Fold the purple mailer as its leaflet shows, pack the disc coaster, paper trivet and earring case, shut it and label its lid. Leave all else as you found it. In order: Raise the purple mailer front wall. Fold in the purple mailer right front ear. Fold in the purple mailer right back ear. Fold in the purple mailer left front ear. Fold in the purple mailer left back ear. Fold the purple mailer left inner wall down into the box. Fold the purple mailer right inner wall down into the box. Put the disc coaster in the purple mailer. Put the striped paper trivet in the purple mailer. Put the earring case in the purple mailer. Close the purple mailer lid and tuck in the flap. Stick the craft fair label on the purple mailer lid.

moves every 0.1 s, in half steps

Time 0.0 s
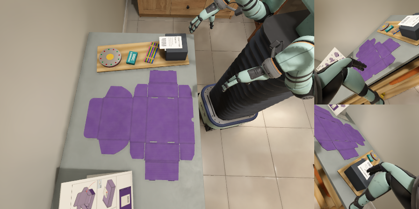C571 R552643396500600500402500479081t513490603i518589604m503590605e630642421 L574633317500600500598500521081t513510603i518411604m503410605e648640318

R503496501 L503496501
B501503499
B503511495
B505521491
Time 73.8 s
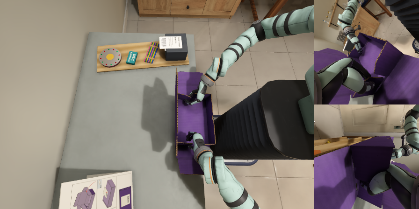C571 R536676320429570502497500400000t515539600i518548604m505548603e619641392 L534669267472596501497500400016t512476604i515448605m504447605e591627189

Lm499497501
Li502498500
Lm500499500
hold
hold
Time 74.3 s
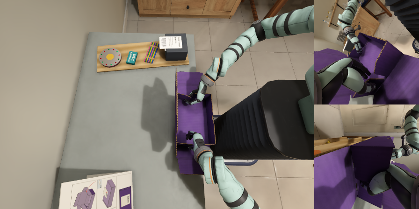C571 R536676320429571502497500400000t514539600i518548604m503547603e619641392 L534669267472596501497500400021t512478605i517444605m504444605e591627189

hold
L501496502
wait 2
L506482498t500506500i500495500m500494500
L514454495i500494500
L526444492
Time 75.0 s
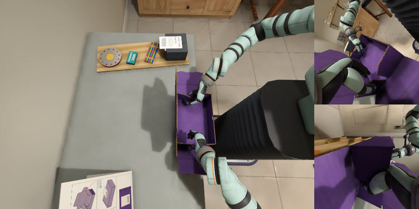C571 R536676320429571502497500400000t514539600i518548604m503547603e619641392 L535664267472596501497500400029t512481605i517440605m504439605e590625187

L537450487
L553466478499502496500
L574488466
L582504450501502502500
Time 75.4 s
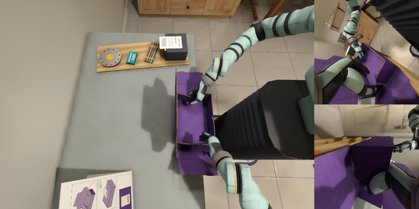C571 R536676320429571502497500400000t514539600i518548604m503547603e619641392 L547657261473596501496500400033t512483605i517438605m504438605e596620178

Rt501522486i499479488m501492495 L578510436501502512500e599494439
L565514425501500526500e620490441
L552520417501500536500e634478444
L540522414501500543500
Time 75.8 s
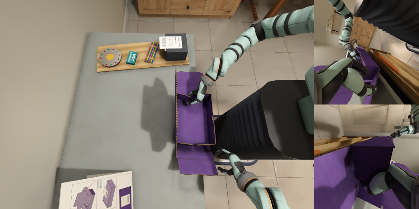C571 R536676320429571502497500400000t514539600i517548603m504547602e619641392 L561660245456590502496501400033t512483605i517438605m504438605e622617164

L528524410501500550500
L519520429499500544500
L509508464
hold
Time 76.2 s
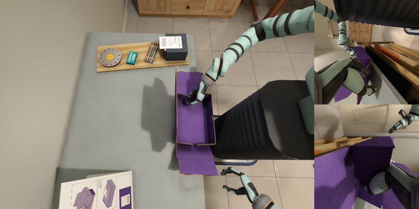C571 R536676320429570502497500400000t514539600i517548603m504547602e619641392 L564664231433574504495501400033t512483605i517438605m504438605e641609159

hold
hold
L494520502
L486538500
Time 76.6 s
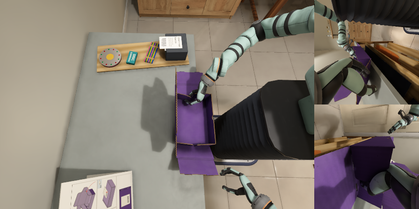C571 R536676320429570502497500400000t514539600i517548603m504547602e619641392 L564666231433574503496500400033t512483605i517438605m504438605e641610160

L476526500
L467504501
L467492506503500498500
L472484512508500494500e468498500
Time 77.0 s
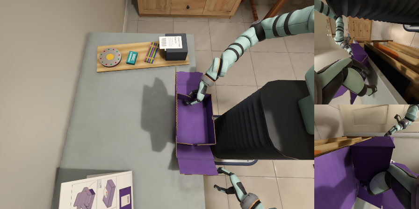C571 R536676320429571502497500400000t514539600i517548603m504547602e619641392 L558669231433575503496501400033t512483605i517438605m504438605e635612161

L479468522517502486500e461484496
L487456534527502479500
L489456540531504474500
L488462542531506471500m499499500
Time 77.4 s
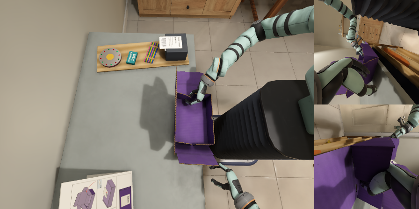C571 R536676320429570503497500400000t514539600i517548603m504547602e619641392 L553662238446582519495519402033t512484605i517438605m504438605e625609160

L484466543531508471500
Rt501522487 L478472545527510469500
L473478545524512468500
L469484546522514468500
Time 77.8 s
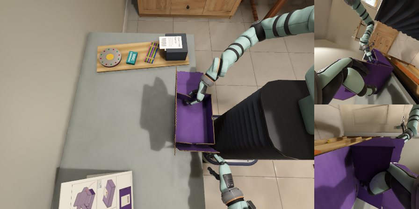C571 R536676320429570503497500400000t514539600i517548603m504547602e619641392 L550657247465586537496538408034t512484605i517438605m503437605e615615165

L469492546515514470500
L473504545509512474500
L481514540501510480500
L486520532496510483500
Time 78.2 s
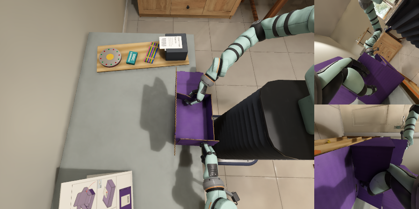C571 R536676320429570503497500400000t514539600i517548603m504547602e619641392 L544658258491587548496548412034t512484605i517438605m503437605e602620174

L490522524491508484500
L495520518488506486500
L497520514487504492500
L500520510i500497501
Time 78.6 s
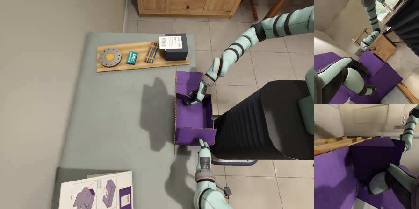C571 R536676320429570503497500400000t514539600i517548603m504547602e619641392 L542661261501590544496544410032t512484605i517440604m503438605e594619179

L502518506i500496501m501499501
L501514504496498501500
Li501497501
Li500499501
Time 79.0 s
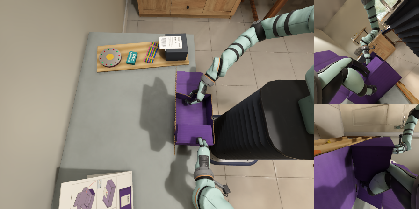C571 R536676320429570503497500400000t514539600i517548603m504547602e619641392 L542663262502591542496542409035t512484605i518436605m504437605e594620180

Li500501500
Lm499500502
hold
hold
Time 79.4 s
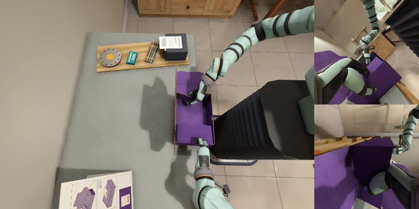C571 R536676320429570503497500400000t514539600i517548603m504547602e619641392 L542663262501591542496542409034t512484605i518437605m504437605e594620179

hold
L499500513490502500500m499500501
L494496523483504500500
L494500526477502502500
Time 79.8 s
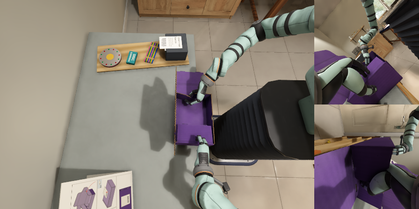C571 R536676320429570503497500400000t514539600i517548603m504547602e619641392 L542663263502593538495538408034t512484605i518437605m503438605e591618181

L497506524470500502500
L500518517467500501500
Rt500522488i499479488 L501528512468500503500
L498532508472500505500
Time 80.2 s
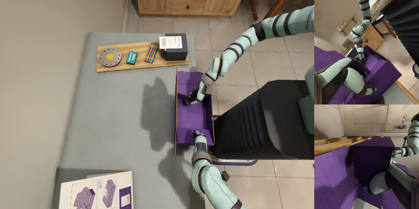C571 R536676320429571503497500400000t514539600i517548603m504547602e619641392 L541665267501598517494517402034t512484605i518437605m503437605e583612185

L496532505476500507500t500497500e477488519
L498526504483500507500t500495500
L497518502487500506500m501501499
L498510501491500504500t500495500
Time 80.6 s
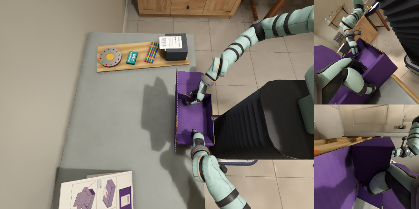C571 R536676320429571502497500400000t514538601i518548603m504547602e619641392 L540672268497600502493502400032t512481605i518436605m503436606e579611188

L500502500494500502500t500496500
L500500500496500501500t501493498i500506499m500503499
L499500498496498501500t502478492i499516496m500509498
L499498498495500503500t504466483i499525492m500514496
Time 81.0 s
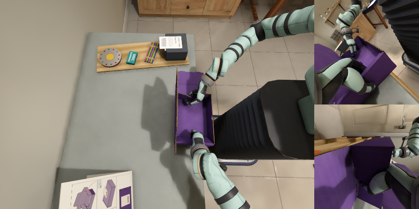C571 R536676320429571502497500400000t514538601i518548603m504547602e619641392 L539673268495600497494496400023t513476604i518440605m504439604e578610189

L498498501495500503500t505465481i499524491m500513496
Lt504467482i500523491m500511496
L499496503496500501500i500522491m500511496
L499496503t504469482i499520492
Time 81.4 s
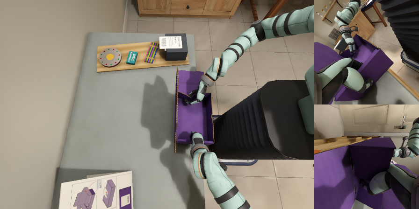C571 R536676320429570503497500400000t514538601i518548604m504546602e619641392 L539673267494600493494493400004t514465601i520450603m503449602e577610189

R503502501499500503500 L499496503497500502500t504472484i497518493m501508498
L499496503495500503500i497519492
Lt504471483i497520491m500510497
L501498502498502501500t504470482i497521490m500511496
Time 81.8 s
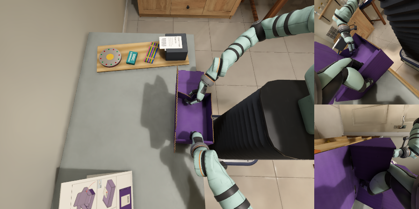C571 R536676321429570503496500400000t514538601i518548603m504546602e620642392 L538673267492599491494490401004t514466602i520450604m504449603e577609190

hold
hold
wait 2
L500500500
L500506500
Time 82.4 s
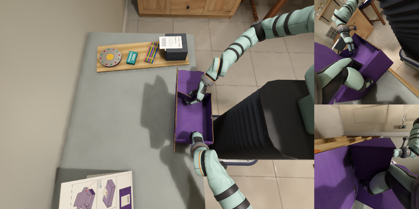C571 R536676321429570503496500400000t514538601i518548603m504546602e620642392 L538673267492599491493490401003t513466602i518450604m504450603e577609190

L500510500t504469481m500511495
L500512500
L500514500
Li499519491m501510495
